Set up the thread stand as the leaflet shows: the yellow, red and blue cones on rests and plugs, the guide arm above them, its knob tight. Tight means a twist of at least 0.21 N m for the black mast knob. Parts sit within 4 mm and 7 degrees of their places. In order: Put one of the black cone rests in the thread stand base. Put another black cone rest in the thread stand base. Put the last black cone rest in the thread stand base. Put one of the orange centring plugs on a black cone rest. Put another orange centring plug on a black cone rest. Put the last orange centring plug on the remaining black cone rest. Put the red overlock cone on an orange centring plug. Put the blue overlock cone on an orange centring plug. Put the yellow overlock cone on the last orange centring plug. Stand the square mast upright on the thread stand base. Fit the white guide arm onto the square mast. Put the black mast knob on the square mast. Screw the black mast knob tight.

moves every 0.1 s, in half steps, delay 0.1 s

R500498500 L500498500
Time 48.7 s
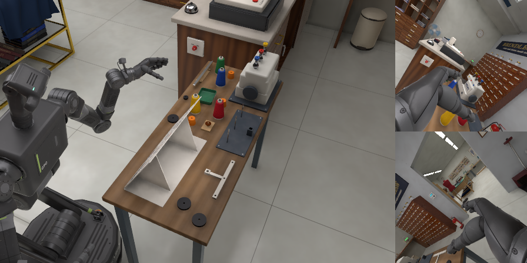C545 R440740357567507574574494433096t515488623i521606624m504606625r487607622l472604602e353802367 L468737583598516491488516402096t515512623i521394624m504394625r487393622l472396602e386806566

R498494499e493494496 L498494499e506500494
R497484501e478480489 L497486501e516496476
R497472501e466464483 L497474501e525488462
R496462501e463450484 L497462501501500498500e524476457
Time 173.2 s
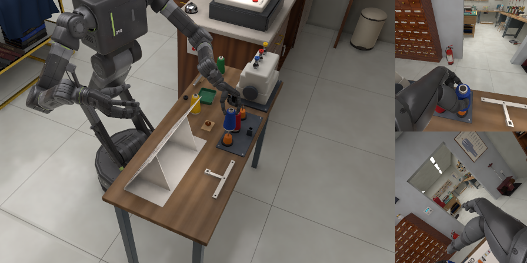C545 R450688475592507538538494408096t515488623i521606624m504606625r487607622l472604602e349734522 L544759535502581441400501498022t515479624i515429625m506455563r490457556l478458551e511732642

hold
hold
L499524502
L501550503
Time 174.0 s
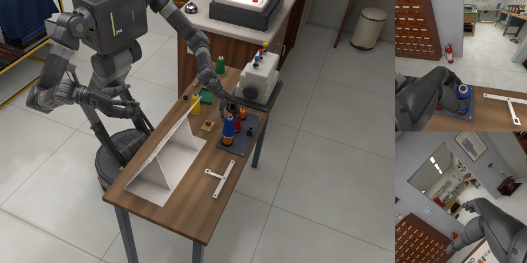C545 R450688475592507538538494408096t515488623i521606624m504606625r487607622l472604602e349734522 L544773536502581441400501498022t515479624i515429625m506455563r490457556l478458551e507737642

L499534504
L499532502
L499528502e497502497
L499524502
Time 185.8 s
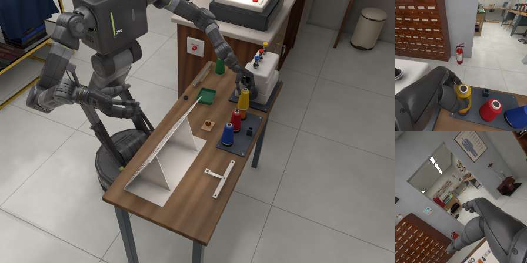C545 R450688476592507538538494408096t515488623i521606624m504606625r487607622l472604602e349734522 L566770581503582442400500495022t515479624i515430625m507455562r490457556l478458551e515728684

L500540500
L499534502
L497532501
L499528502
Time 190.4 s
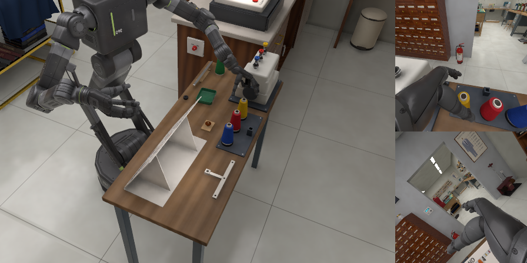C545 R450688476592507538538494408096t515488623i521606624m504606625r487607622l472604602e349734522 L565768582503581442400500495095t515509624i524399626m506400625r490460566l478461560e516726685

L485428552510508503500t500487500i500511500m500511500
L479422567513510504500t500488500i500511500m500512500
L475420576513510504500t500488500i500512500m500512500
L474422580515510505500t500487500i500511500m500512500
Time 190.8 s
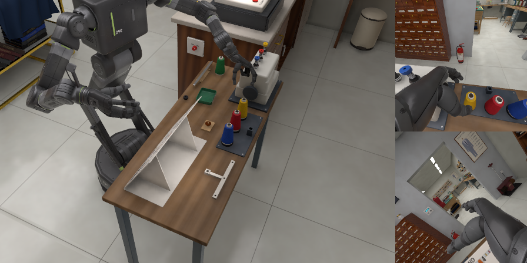C545 R450688476592507538538494408096t515488623i521606624m504606625r487607622l472604602e349734522 L562754593499585448400498500063t515493624i524415626m506416625r490460566l478461560e517716696

L473426584515512505500t500489500i500512500m500511500
L472432588515514505500t500491500i500505500m500505500
L471436589515514505500t500498500i500505500m500504500
L469442591516514503500t500497500
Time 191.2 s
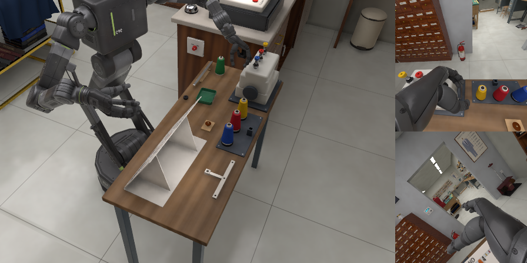C545 R450688476592507538538494408096t515488623i521606624m504606625r487607622l472604602e349734522 L556740610493590457400495507038t515480624i524426626m506427625r490460566l478461560e515700711

L465450596516516503500t500498499i500503499m500503499l501500499
L464462600516516503500t500499500i500501500m500501500l501500500
L463472602516516503500t500499500
L463486602516516503500m500499500e422390561
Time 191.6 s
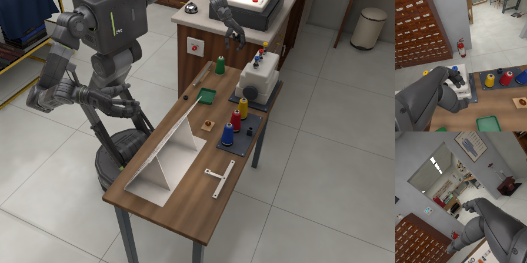C545 R450688476592507538538494408096t515488623i521606624m504606625r487607622l472604602e349734522 L550732627488594467401493516034t515478624i524429625m506429625r490460566l479461559e507685723

L462500603514518502500e413396550
L465512602512518502500
L466524600513518500500
L466536598513518498500
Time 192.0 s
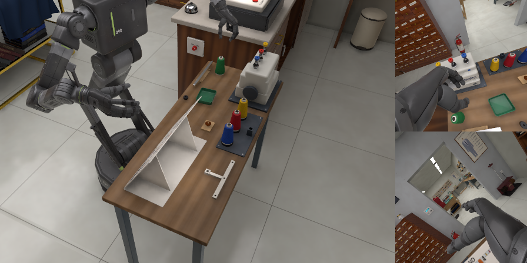C545 R450688476592507538538494408096t515488623i521606624m504606625r487607622l472604602e349734522 L542731648484596478404490527034t515478624i524429626m506428625r490460566l479461560e490663733

L465544594513518498500
L469548589511516497500
L474548580509514497500
L481542565507512498500
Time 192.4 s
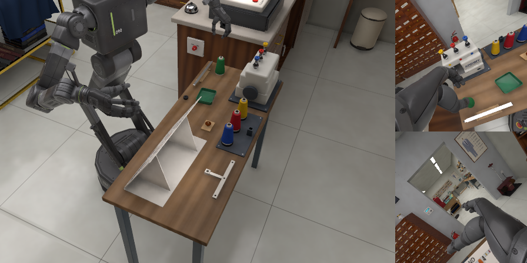C545 R450688476592507538538493408096t515488623i521606624m504606625r487607622l472604602e349734522 L534741670484598489408489538034t515478624i524429626m506428625r490460566l479461560e475650735

L487532546505510497500
L494520525503506499500
L497508510
hold
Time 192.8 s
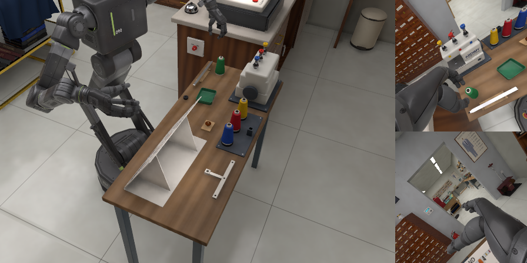C545 R450688476592507538538493408096t515488623i521606624m504606625r487607622l472604602e349734522 L532747679485599492410490543034t515478624i524429626m506428625r490460566l479461560e474648735

hold
hold
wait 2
L504500495
hold
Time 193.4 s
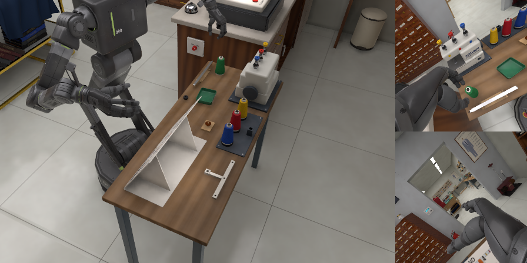C545 R450688476592507538538493408096t515488623i521606624m504606625r487607622l472604602e349734522 L532747679485599493410489543034t515478624i524429626m506428625r490460566l479461560e474648735

hold
L503498499
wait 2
B502499501
B508494505
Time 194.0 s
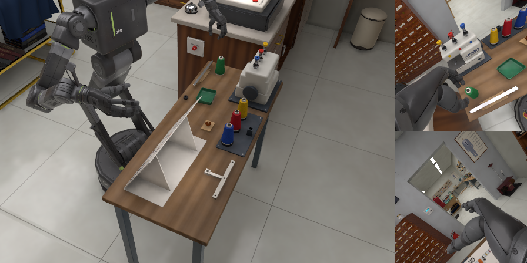C545 R450688476592507538538494408096t515488623i521606624m504606625r487607622l472604602e349734522 L532747679485599493410489543034t515478624i524429626m506428625r490460566l479461560e474648735

B518487512
B528479518
B537473523
B545468528
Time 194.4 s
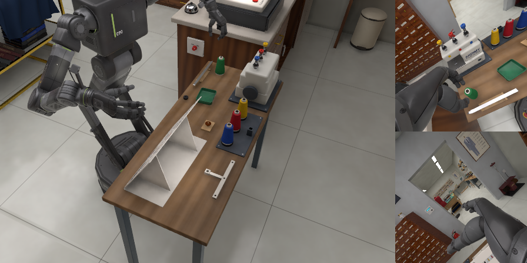C545 R458687469591507541541493409096t515488623i521606624m504606625r487607622l472604602e357734506 L532747674485598492409489540034t515478624i524429626m506428625r490460566l479461560e473649725

B550465532
B553463535
B555461536
B554462535
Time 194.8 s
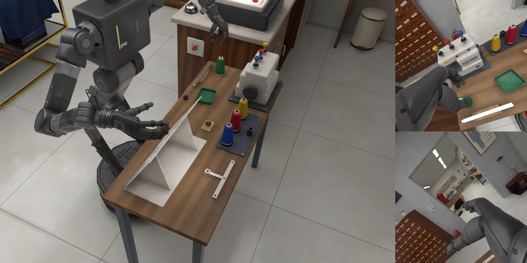C545 R480688448587507549550494414096t515488623i521606624m504606625r487607622l472604602e376734476 L534747659486599491406489531034t515478624i524429626m506428625r490460566l479461560e469648705

B552463533
B548466531
B541471526
B533477521
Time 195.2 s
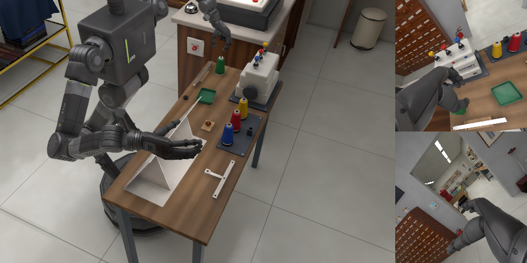C545 R503688429582507557558494419096t515488623i521606624m504606625r487607622l472604602e396734450 L537747645487599490403489522034t515478624i524429626m506428625r490460566l479461560e468648686

B523483515
B513490509
hold
hold
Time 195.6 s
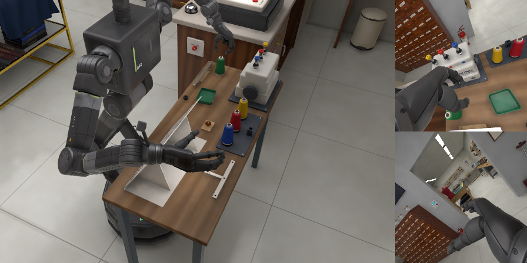C545 R513688423579507561561494421096t515488623i521606624m504606625r487607622l472604602e403734442 L539747640487599489402489518034t515478624i524429626m506428625r490460566l479461560e468648680

hold
hold
hold
hold
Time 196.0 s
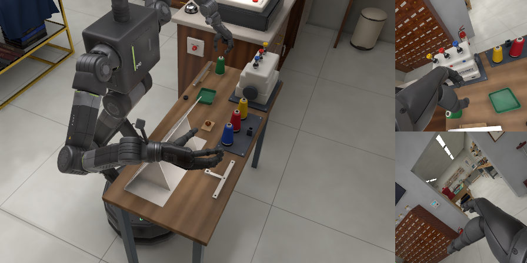C545 R512687424579507560561493421096t515488623i521606624m504606625r487607622l472604602e403734442 L538747641487599489402489518034t515478624i524429626m506428625r490460566l479461560e468648680

hold
hold
hold
L487516521503504499500
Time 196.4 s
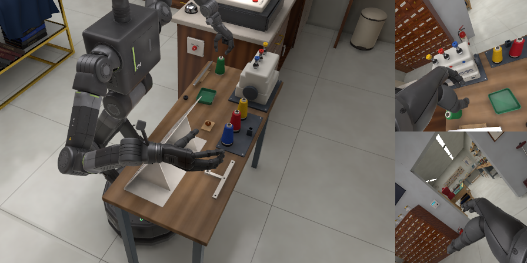C545 R512688424579507560561494421096t515488623i521606624m504606625r487607622l472604602e403734442 L539747641487599489402489518034t515478624i524429626m506428625r490460566l479461560e468648680

L476534541505510497500
L467550557506512496500
L465556558506514496500e529484488
L462564566506514494500e559478481
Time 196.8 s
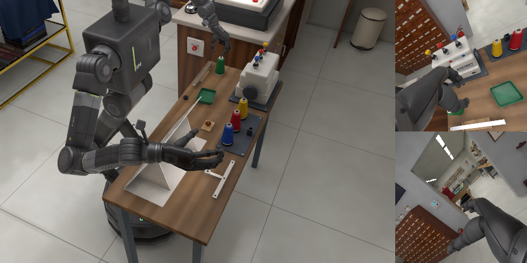C545 R512688424579507560561494421096t515488623i521606624m504606625r487607622l472604602e403734442 L533755649489599492403491524034t515478624i524429626m506428625r490460566l479461560e470646679

L460570571507514492500e563498489
L458578571507514492500
L463580568505514491500
L468584561505514491500
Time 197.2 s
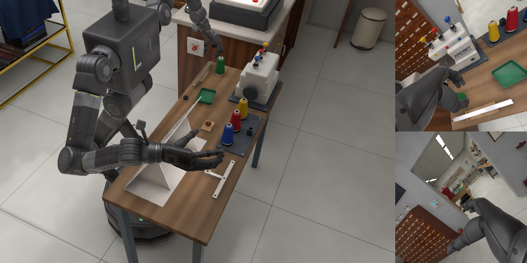C545 R512688424579507560561494421096t515488623i521606624m504606625r487607622l472604602e403734442 L525770663494600498406495533034t515478624i524429626m506428625r490460566l479461560e480650679

L470586553505512491500
L479578538504510493500
L489562522504506495500
L497538510503504497500
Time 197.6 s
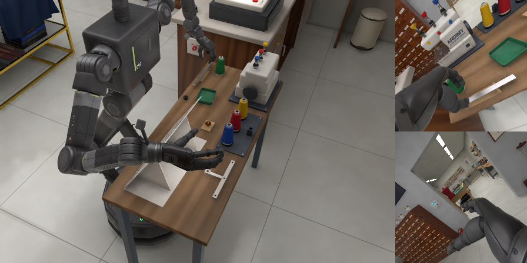C545 R512687424579507560561493421096t515488623i521606624m504606625r487607622l472604602e403734442 L520785673499600500409499540034t515478624i524429626m506428625r490460566l479461560e485661682

hold
L501500498
hold
hold
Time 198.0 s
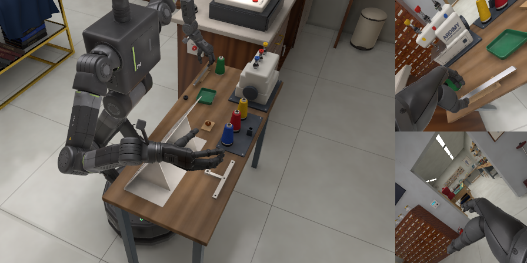C545 R512688424579507560561493421096t515488623i521606624m504606625r487607622l472604602e403734442 L520790674501600501409500542034t515478624i524429626m506428625r490460566l479461560e487666682

L503520497
L503542497
L501554496
L501546498500498500500
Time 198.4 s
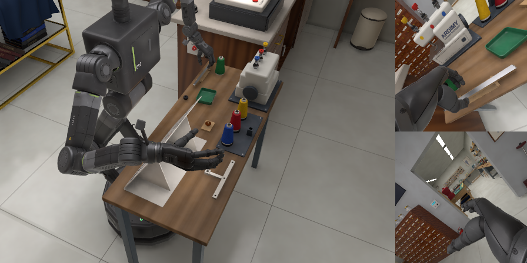C545 R512688424579507560561493421096t515488623i521606624m504606625r487607622l472604602e403734442 L520794674501600501409500542034t515478624i524429626m506428625r490460566l479461560e489670683

L503538497
L501530498500500500500
L501518498
hold
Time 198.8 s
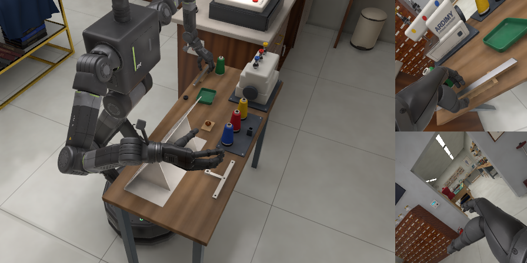C545 R512688424579507560561493421096t515488623i521606624m504606625r487607622l472604602e403734442 L520803674501600501409500542034t515478624i524429626m506428625r490460566l479461560e493679682

hold
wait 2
Lt500498500i500503500m500502500
Lt500495500i500506500m500504500
hold
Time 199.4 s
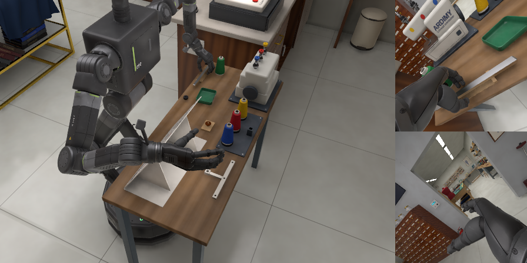C545 R512688424579507560561493421096t515488623i521606624m504606625r487607622l472604602e403734442 L520803674501600501409500542032t515477624i524430626m506429625r490460566l479461560e493679682

Lt500496500i500506500m500504500
Lt500496500i500506500m500504500
Lt500496500i500506500m500504500
Lt500496500i500506500m500504500
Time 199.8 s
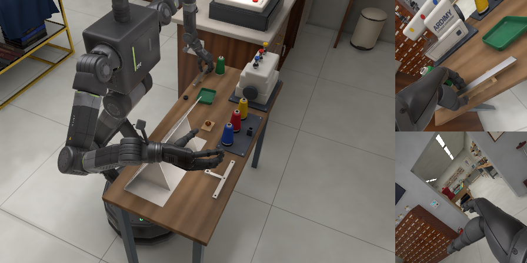C545 R512688424579507560561493421096t515488623i521606624m504606625r487607622l472604602e403734442 L520803674501600501409500542018t515470624i524439626m506435625r490460566l479461560e493679682

Lt500496500i500506500m500504500
Lt500496500i500507499m500504500
Lt500501500i500501499m500504500
Lm500504500
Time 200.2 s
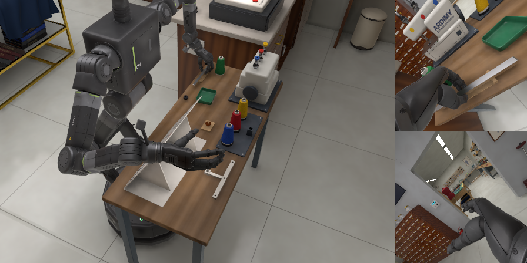C545 R512688424579507560561493421096t515488623i521606624m504606625r487607622l472604602e403734442 L520803674501600501409500542013t515469625i524443626m506439625r490460566l479461560e493679682

Lm500504500
Lm500504500
Lt500497500m501500500
Lt500489497i499504499m500502498r500500499l500499499
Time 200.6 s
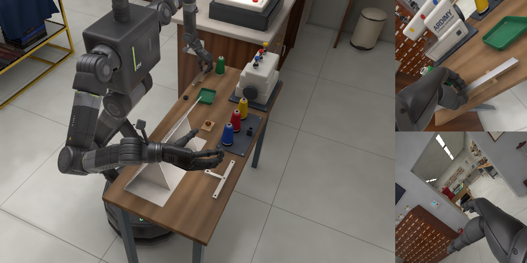C545 R512688424579507560561493421096t515488623i521606624m504606625r487607622l472604602e403734442 L520803674501600501409500542013t515470625i524442625m506443625r490460566l479461560e493679682

Lt501482495i498507498m500506497r500500497l500500497
Lt502479493i498509497m499509496l501500497
Lt502481493i498510496r500500497l501500497
Li498511496m499510495r500500497l501499497
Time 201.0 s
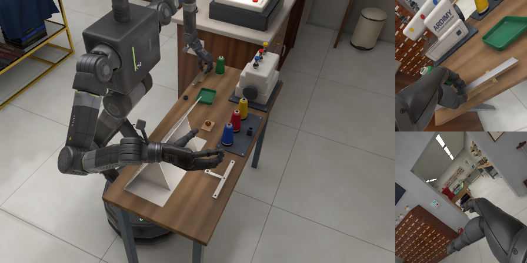C545 R512688424579507560561493421096t515488623i521606624m504606625r487607622l472604602e403734442 L520803674501600501409500542009t515467624i523443625m506443625r490460563l479461557e493679682

hold
Lr500500497l500500498
Lr500499497l500500498
Lr500502498
hold
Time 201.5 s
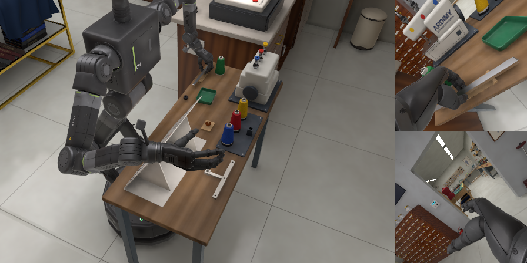C545 R512688424579507560561493421096t515488623i521606624m504606625r487607622l472604602e403734442 L520803674501600501409500542009t515467624i523443625m506443625r490460559l479460554e493679682

hold
hold
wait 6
L501466496503502499500
L504434493507506498500
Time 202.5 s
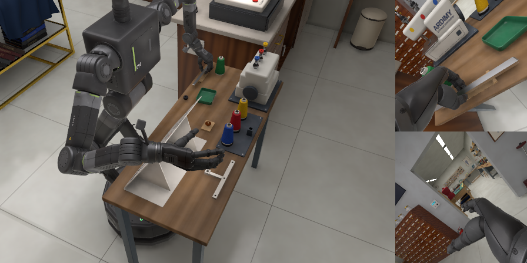C545 R512688424579507560561493421096t515488623i521606624m504606625r487607622l472604602e403734442 L520802674501600501409500542009t515467624i523443625m506443625r490462559l479460553e492677682

L514412477513516494500
L525412455518524491500
L532422439521528488500
L537434432521530486500
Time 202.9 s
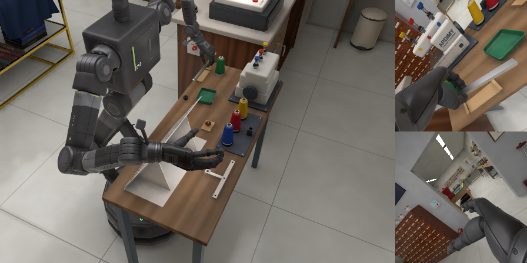C545 R512687424579507560561493421096t515488623i521606624m504606625r487607622l472604602e403734442 L523786669506599511415500552009t515467624i523443625m506443625r490462559l479460553e486665683

L535446429519530485500
L536454428518530483500
L534462427519530481500
L532468428517530480500
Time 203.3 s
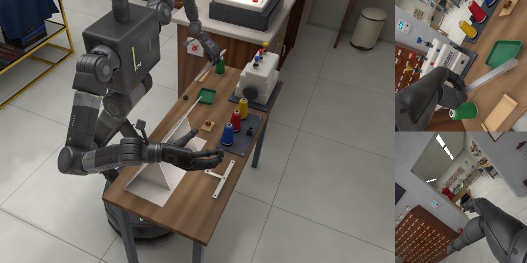C545 R512688424579507560561493421096t515488623i521606624m504606625r487607622l472604602e403734442 L532775653523595522429501570009t515467624i523443625m506443625r490462559l479460553e483657681

L528472427517530480500
L526476424516528478500
L524480426514528475500
L523482428512528475500
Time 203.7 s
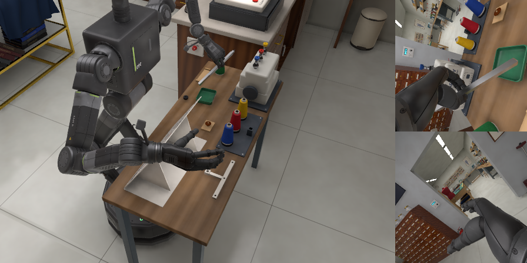C545 R512688424579507560561494421096t515488623i521606624m504606625r487607622l472604602e403734442 L538770639542587526445501583009t515467624i523443625m506443625r490462559l479460553e489658680

L521484427512528475500
L520486426511528474500
L520486426511528474500
L520488426509528473500
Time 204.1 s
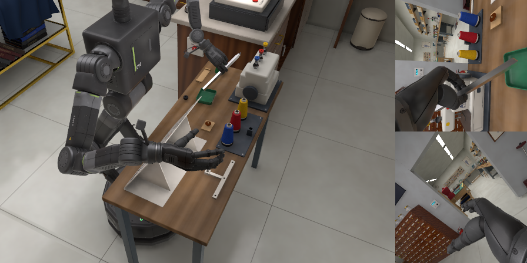C545 R512688424579507560561494421096t515488623i521606624m504606625r487607622l472604602e403734442 L542767626559577524460503592009t515467624i523443625m506443625r490462559l479460553e493664680

L520488426507526473500
L520488426505526472500
L521486427505528470500
L523486428505528472500
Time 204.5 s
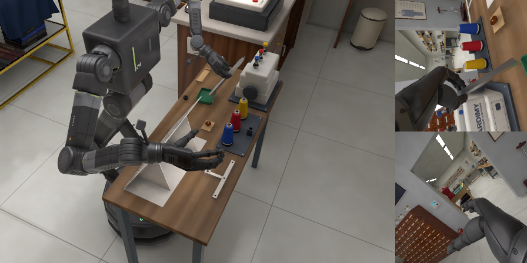C545 R512688424579507560561494421096t515488623i521606624m504606625r487607622l472604602e403734442 L547764611576563515478504598009t515467624i523443625m506443625r490462559l479460553e496674680

L524482426503526472500
L524482426503526472500
L526480424501526471500
L529480423499526470500
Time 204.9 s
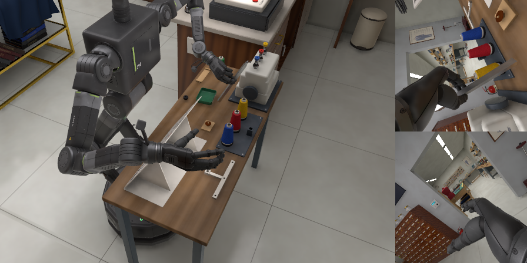C545 R512688424579507560561494421096t515488623i521606624m504606625r487607622l472604602e403734442 L553760593590543499500503600009t515467624i523443625m506443625r490462559l479460553e500689678

L532476422499526470500
L533476418498526472500
L536474413497528472500e526556471
L540474410497528472500
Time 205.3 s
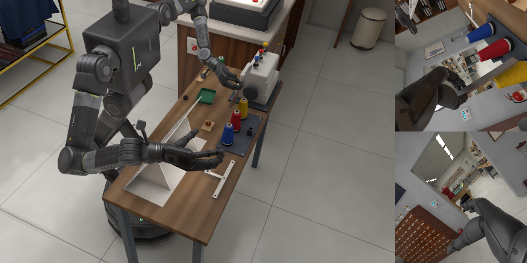C545 R512688424579507560561494421096t515488623i521606624m504606625r487607622l472604602e403734442 L559755578595527483516503599009t515467624i523443625m506443625r490462559l479460553e503698676

L543478407496526473500
L543484405495524475500
L541498412494520479500
L534514427495518484500
